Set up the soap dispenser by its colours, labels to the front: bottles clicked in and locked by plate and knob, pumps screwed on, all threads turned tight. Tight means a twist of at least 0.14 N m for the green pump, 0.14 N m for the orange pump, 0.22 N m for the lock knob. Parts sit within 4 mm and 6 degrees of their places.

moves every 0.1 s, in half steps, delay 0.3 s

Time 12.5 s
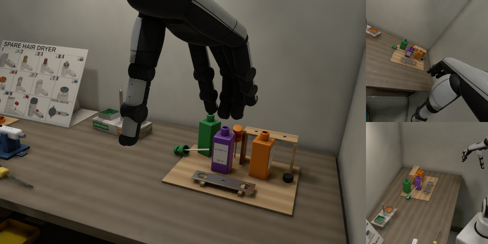C521 R503540355500600499570501572136t521485675i530648677m506649678r482650673l460647646e386457356

hold
R498494500
R498480500e500482500
R500462500e500464500
R500452500e500456500
R498454500e500458500
R498458500e500460500
R500470500e502460500
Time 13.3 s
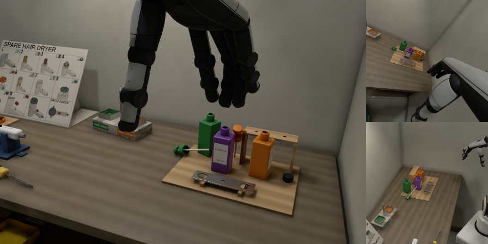C521 R503534355500600499570501571136t521485675i530648677m506649678r482650673l460647646e386454356

hold
hold
R498500502
hold
hold
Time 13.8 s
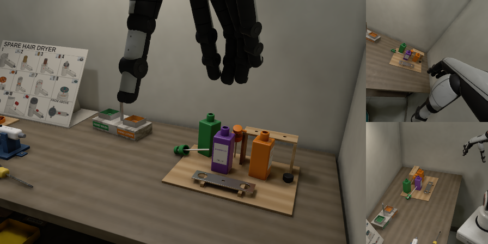C521 R503527355499600499570501572136t521485675i530648677m506649678r482650673l460647646e386443356

hold
Ri501500500r500497501
Ri502500500m501500500r500465500l501486506
Ri503500500m502500500r501423476l505444506
Rm503500500r503419439l510414476
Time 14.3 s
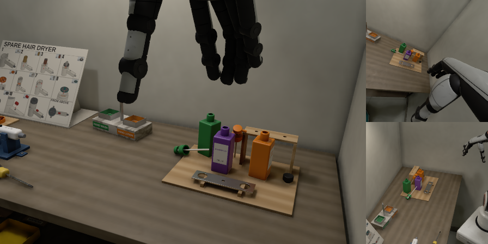C521 R503526355499600499570501572136t521485675i530648677m506649678r482650673l460647646e386444356

Rr503451431l509431438
Rr502486454l505469440
Rr501498484l500498466
Rl501501493
R500500504t500503501i501494501m500497500r500501494l500501495
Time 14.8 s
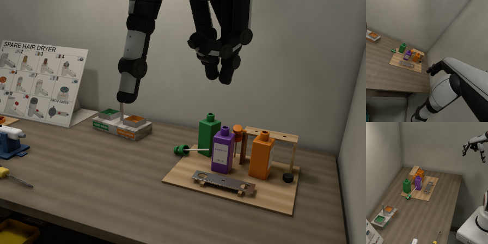C521 R503526355499600499570501571136t521484675i533648677m509649678r485557607l470553605e386444356

R502506518500506500500t500509501i501488501m500491500
R505514536500514500500t500511501i500486500m500488500r500501496
R509522559500520500500t500511500i500489500m500488500
R513528579500526500500t500511500i500489500m500488500
R514532587500530498500t500513500i500487500m500488500
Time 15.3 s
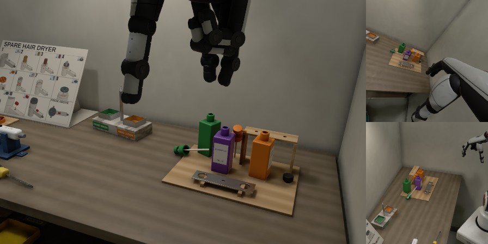C521 R504528358499600499572501569128t521491677i534638678m509643678r486557594l469555585e386444356

R514534589500530498500t500513500i500488500m500488500
R512532585502530498500t500512500i500488500m500488500
R513528579502528496500t500511500i500488500m500488500
R513526575500526496500t500510500i500488500m500488500
R511526571500524498500t500510500i500489500m500488500
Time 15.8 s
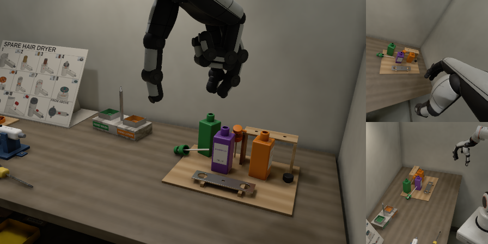C521 R508536379498600499588503548089t521510677i534618678m509623678r486557594l469555585e383444355

R511528571502522498500t500510500i500495500m500488500
R512526569502522498500t500510500i500496500m500495500
R512526569502524498500t500499500i500499500
R513526571502524498500t500502499i500496499m500498499r500500498l501500499
R511528575500526498500t500502500i500499500m500498500r500500499l501500500
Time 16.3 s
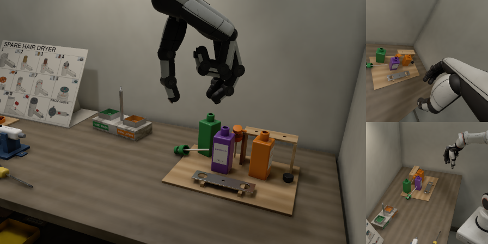C521 R511544399498600499597502526055t521527677i534603678m509603678r486557594l469555585e388444356

R514532583500530498500t500503500m500499500
R517536593502532498500t500505500i500498500m500498500r500500498l500501498
R517538601502534500500t499500500i500501500m501500500r500500501l500500501
R517538601500536500500t500503500i500499500m500498500r499500500l501500500
R517540601500536498500t500499500i500502500m500501500r500500502l500500501
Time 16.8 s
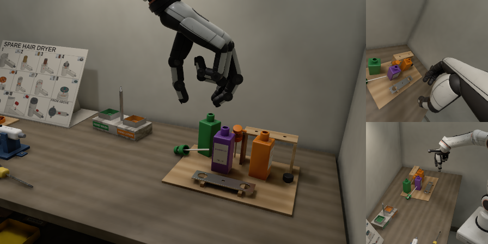C521 R515552421499600499600501500049t522530676i534600678m509602678r486557593l470555584e401445364

R515540601502534498500
R515538601502534500500t500499500m500501500l500500501
R517538599502534500500
R517538595500532500500
R514534591500530498500
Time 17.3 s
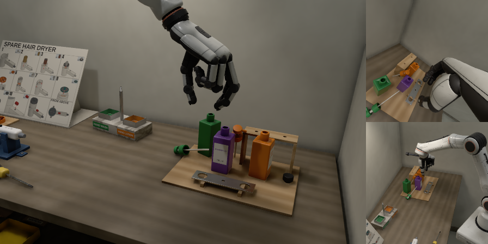C521 R520564450499600500594501467048t521532676i534601678m509601678r486557594l469556584e419456386

R513530581502526498500
R512526569502524500500
R509522555502520500500
R506520540502512500500
R504514520502506500500
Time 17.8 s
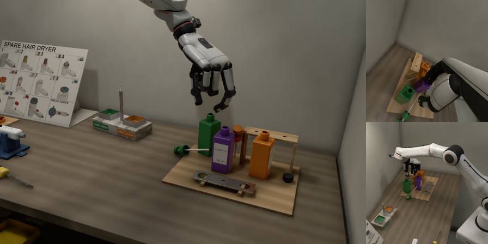C521 R524574475500600499580500440048t521531676i534601678m509601678r486557594l470555585e431479411

R503506506
hold
hold
R500496498
hold
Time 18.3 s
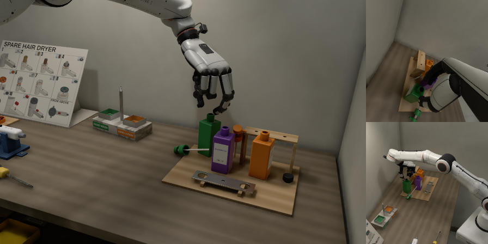C521 R526578482500600499574500433048t521531676i534601678m509601678r486557594l470555585e436496420

R500500498t500504500i500496500m500496500
R502508498m500495500
R502516498t500504500i500496500m500495500
R504522498502502498500t500503500i500496500m500495500
R504524498t500503500i500496500m500495500
